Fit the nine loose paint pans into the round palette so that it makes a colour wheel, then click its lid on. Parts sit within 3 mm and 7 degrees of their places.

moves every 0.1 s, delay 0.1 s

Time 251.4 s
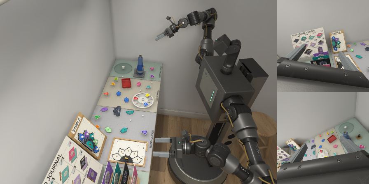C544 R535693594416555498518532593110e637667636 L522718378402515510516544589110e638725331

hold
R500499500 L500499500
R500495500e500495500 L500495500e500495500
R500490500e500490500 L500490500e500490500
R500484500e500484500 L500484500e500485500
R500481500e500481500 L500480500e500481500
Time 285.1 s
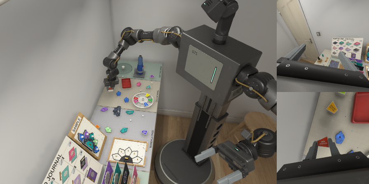C544 R445785553480596520589510545036e487677577 L557657320409515462472544585110e681664333

R533497494503462501500
R533499496506463500500
R532500496508464498500
R532500496509463497500
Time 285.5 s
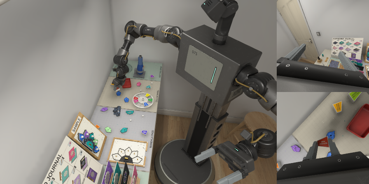C544 R460783551471595510549506587036e493670587 L557657320409515462472544585110e681664333

R532501495509463495500
R532500496508463495500
R532500496505463495500
R532500495502463496500
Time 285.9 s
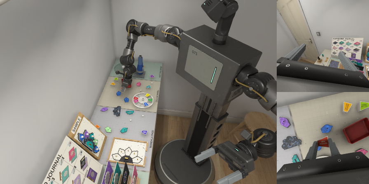C544 R473783549472596506499493600036e496668590 L557657320409515462472544585110e681664333

R534501495499463497500
R535504495496464499500
R536506495494464502500
R534512495493466504500
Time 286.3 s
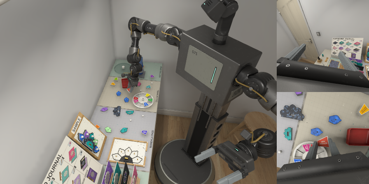C544 R487784547476597491450496587036e500665594 L557657320409515462472544585110e681664333

R531520496494468506500
R522521497495477506500
R511516498498487504500e498515495
R503508500
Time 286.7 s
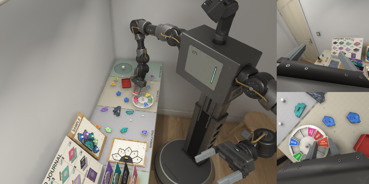C544 R498790546476594475423497564036e501670594 L557657320409515462472544585110e681664333

hold
hold
hold
hold
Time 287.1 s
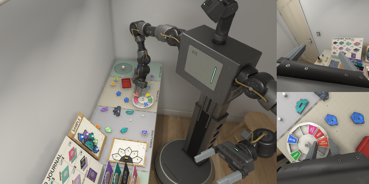C544 R498792546476594474420496560036e501672593 L557657320409515462472544585110e681664333

hold
R500502500
R500505500501499500500
R500506500
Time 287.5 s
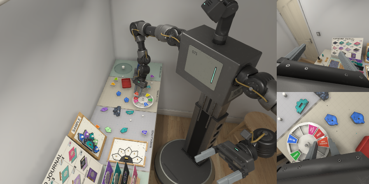C544 R499793546476594474420496561036e501673593 L557657320409515462472544585110e681664333

R500506500
R501506500
R501505500
R501504500
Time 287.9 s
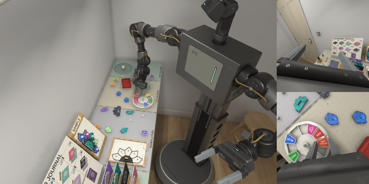C544 R499795546476594475420496560036e500675592 L557657320409515462472544585110e681664333

R502503498
R503502497499500499500
R503501497498500497500
R501502499496500495500
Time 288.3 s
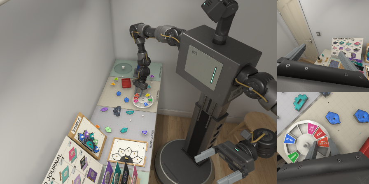C544 R499796545476594474420496560036e500676592 L557657320409515462472544585110e681664333

R499503500495500494500
R499503501495500494500
R499503501496500495500
R500502501498500496500
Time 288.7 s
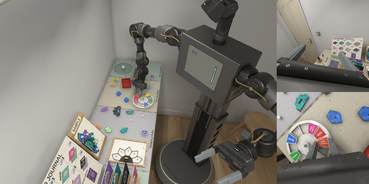C544 R499798545484593468420507560036e500675592 L557657320409515462472544585110e681664333

hold
hold
hold
R500499500500500501511
hold
